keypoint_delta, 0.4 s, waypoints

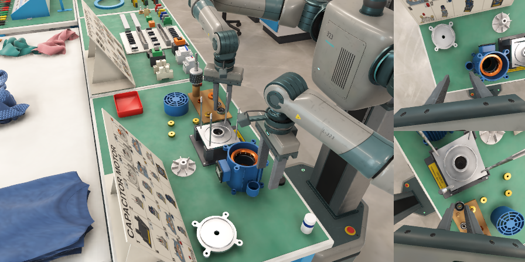R 94 723 961, 0 100 0, -96 0 26, 31. L 188 644 566, 0 100 1, -27 -1 96, 62. Base. Camera 1621, 0 66 75, 100 0 0

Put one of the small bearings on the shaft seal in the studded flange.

R453470464471500471530500528 L500500501499501498500501499 B500499500
